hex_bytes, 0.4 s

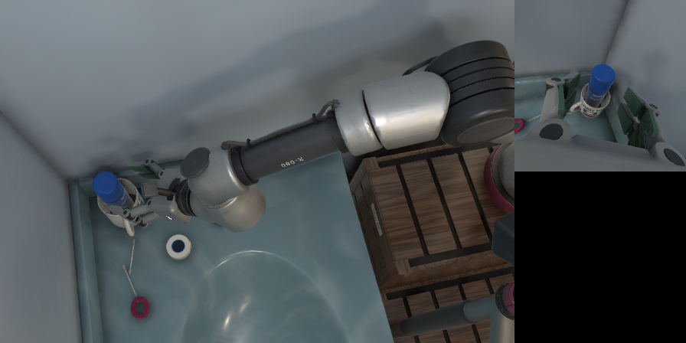R -213 931 307, -78 57 25, 30 0 95, 75. Camera 1122, 2 94 35, 100 -2 0

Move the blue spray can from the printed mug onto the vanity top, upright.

7ED807AC27FA80E7FF649
